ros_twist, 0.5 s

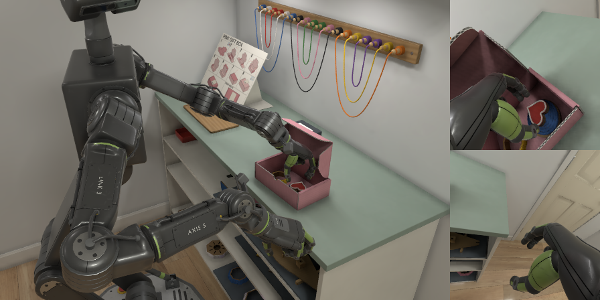R 394 -400 924, 13 15 -98, 97 -20 10, 62, tips 15 8 124, 24 85 126, 7 85 126, -10 41 66, -21 39 60. L 563 -71 889, 1 0 -100, -100 -6 -1, 52, tips 15 -12 124, 23 -79 125, 6 -79 125, -10 -40 65, -21 -39 58. Base. Camera 106 -1045 1614, 19 84 -51, 97 -23 -2

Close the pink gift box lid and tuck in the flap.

right_twist: {linear: {x: 0.000, y: 0.000, z: 0.000}, angular: {x: 0.00, y: 0.00, z: 0.00}}
right_gripper: {position: 0.062}
right_thumb: {thumb_x: 0.000, thumb_y: 0.000, thumb_z: 0.000}
right_index: {index_x: 0.000, index_y: 0.000, index_z: 0.000}
right_middle: {middle_x: 0.000, middle_y: 0.000, middle_z: 0.000}
right_ring: {ring_x: 0.000, ring_y: 0.000, ring_z: 0.000}
right_little: {little_x: 0.000, little_y: 0.000, little_z: 0.000}
left_twist: {linear: {x: -0.066, y: -0.020, z: 0.077}, angular: {x: 0.08, y: -0.05, z: -0.48}}
left_gripper: {position: 0.044}
left_thumb: {thumb_x: -0.001, thumb_y: -0.009, thumb_z: -0.001}
left_index: {index_x: 0.000, index_y: 0.005, index_z: -0.002}
left_middle: {middle_x: 0.000, middle_y: 0.006, middle_z: -0.001}
left_ring: {ring_x: 0.000, ring_y: 0.001, ring_z: 0.003}
left_little: {little_x: 0.000, little_y: 0.000, little_z: 0.003}
cmd_vel: {linear: {x: 0.000, y: 0.000}, angular: {z: 0.000}}
